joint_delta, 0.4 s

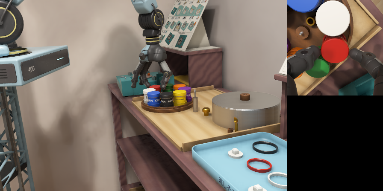R joints -34 39 11 116 -15 26 -100, 483 396 90, 0 0 -100, -91 41 0, 53, tips 0 -39 175, 30 95 176, 0 37 177, -30 95 176. Torso joints 561. Camera 700 -925 402, -20 95 -26, 98 18 -7

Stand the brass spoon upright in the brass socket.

R561453531502502550442493t500506501i500530481m500495501r500530481
